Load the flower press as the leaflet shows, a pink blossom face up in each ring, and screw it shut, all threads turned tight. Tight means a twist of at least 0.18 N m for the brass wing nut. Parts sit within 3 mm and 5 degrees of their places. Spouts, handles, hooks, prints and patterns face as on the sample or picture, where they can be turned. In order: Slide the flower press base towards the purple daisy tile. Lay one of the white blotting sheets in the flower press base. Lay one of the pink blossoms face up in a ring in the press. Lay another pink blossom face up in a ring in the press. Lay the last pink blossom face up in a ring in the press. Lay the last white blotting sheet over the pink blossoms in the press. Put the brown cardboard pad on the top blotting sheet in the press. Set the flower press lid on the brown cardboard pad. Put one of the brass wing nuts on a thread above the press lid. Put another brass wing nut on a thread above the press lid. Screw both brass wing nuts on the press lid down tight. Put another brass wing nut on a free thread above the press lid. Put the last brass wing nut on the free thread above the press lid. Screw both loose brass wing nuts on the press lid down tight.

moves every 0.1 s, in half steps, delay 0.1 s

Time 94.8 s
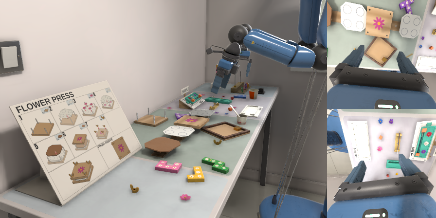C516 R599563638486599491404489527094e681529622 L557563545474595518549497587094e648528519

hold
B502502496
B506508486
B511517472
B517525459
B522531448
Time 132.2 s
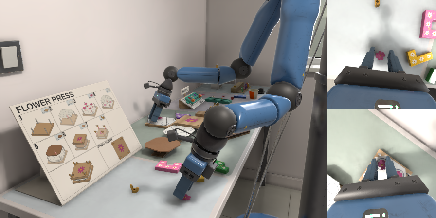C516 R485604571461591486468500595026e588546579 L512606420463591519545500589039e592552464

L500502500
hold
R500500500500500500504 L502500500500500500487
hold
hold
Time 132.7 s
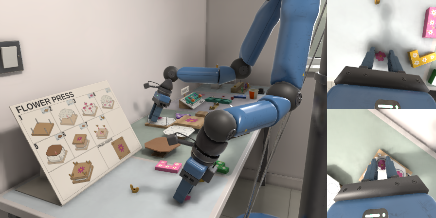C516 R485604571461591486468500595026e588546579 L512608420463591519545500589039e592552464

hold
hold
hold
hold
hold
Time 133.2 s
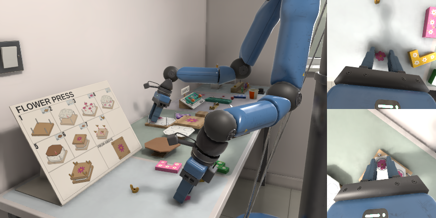C516 R485604571461591486468500595030e588546579 L512608420463591519545500589037e592552464

hold
hold
R500498500500500500504
hold
L500486500
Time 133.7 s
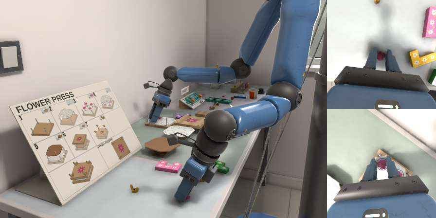C516 R485604571461591486468500595030e588546579 L512608420463591519545500589027e592552464

L500464500
R500486500 L500452500
R500462500 L500450500
R502446500 L500462500
R502444500 L500482500
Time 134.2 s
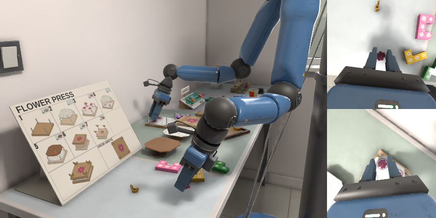C516 R485600571461591486468500595034e588546579 L512599420463591519545500589027e592552464

R500460500
R498480500
R500496500
hold
hold
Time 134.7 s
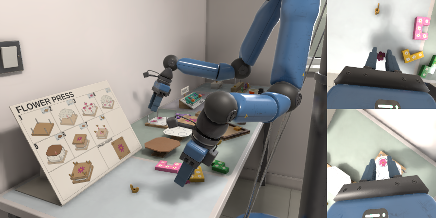C516 R485592571461591486468500595034e588546579 L512597420463591519545500589027e592552464

hold
hold
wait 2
R505504505513484505505 L500498502
R511510513529468509500
R518512517541454508500 L500496506
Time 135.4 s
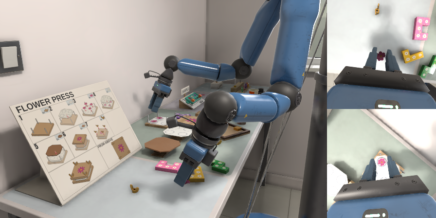C516 R486593572459591489460493591034e589546579 L511597421463591519545500589027e592552464

R519512521551444509500 L500496508
R523512524556440506500 L499498512
R522508528557440504500 L499498518500502500500
R523506531556442500500 L498498522
R525506531557442494500 L498496524500504500500
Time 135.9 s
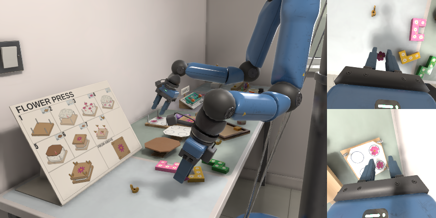C516 R492596579454588511423454544039e597549578 L511596424463591519545500589027e593552465

R526502535558444490500 L497496528
R526498537559444488500 L498498532500504500500
R527498540558444484500 L497498536500504500500
R527496542558446482500 L496496540502504500500
R529494547559448478500 L497496545502506500500
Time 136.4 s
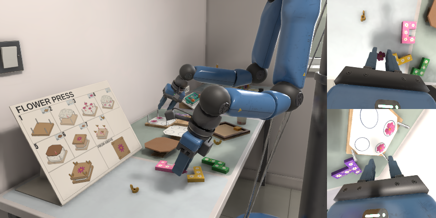C516 R498596588452582531412457478039e606551578 L511595432463591520548500588027e595552468

R530490551560450474500 L496496548500506500500
R531488555559452470500 L495498552500506500500
R533488558558452465500 L494496556500506500500
R532486562557454463500 L495496561500506498500
R535484567555456460500 L494496565500508500500
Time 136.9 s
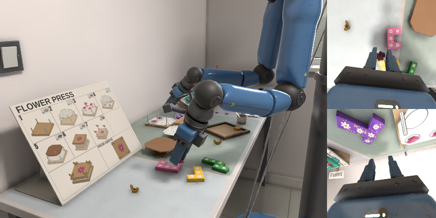C516 R508593604453570553436514425039e614552578 L509594448465591522553500585027e599553472

R538482571554458456500 L493496570502508500500
R539480576555460454500 L494496575502508500500
R541480583552460451500 L492496581500510500500
R543478589551462447500 L493496587500510500500
R544478596547466446500 L492494589502510500500
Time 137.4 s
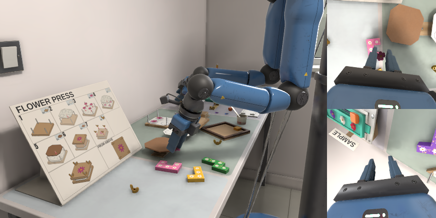C516 R519588625457560568487570430039e623553579 L507594469467591525560500580027e603553473

R541478597543468445500 L492494591502510500500
R542480595537470445500 L490496590502510500500
R542482595532472448500 L490496590500512500500
R541484597525474451500 L492494591500512500500
R541484599520478452500 L492494591502510500500
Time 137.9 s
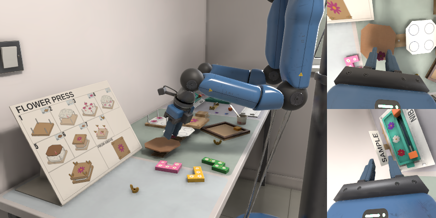C516 R529583649464554576539583459039e626553578 L505593491470591528567500574027e602553473

R541486599518478453500 L492494591502510500500
R541490597512478453500 L492494591502512500500
R541492597507480454500 L492494591502512500500
R542496595505482456500 L491494593500510500500
R540498595498482458500 L491494593500510500500
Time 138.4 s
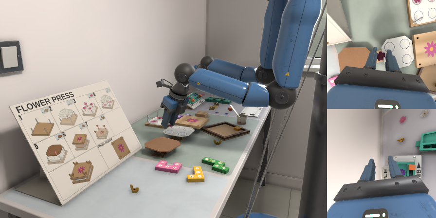C516 R542580679474560576581556484039e619553582 L503591519473591532575499566027e594552476

R540502595494480459500 L491494595502512500500
R542506595489480460500 L492494597502512500500
R545512592485482463500 L492494599500512500500
R544520587480482466500 L492496599500514500500
R541528583475484467500 L492498597502514500500
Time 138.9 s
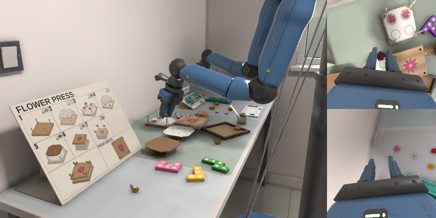C516 R554582705485574565597522497039e608549599 L500590546477591534582499557027e583550484

R540538572470486470500 L493504591501512502500
R535546558471488476500 L494508581500510502500
R526550537477492484500 L496514557500508500500
R514548518486496490500 L498516531
R505530503 L499510510502502500500
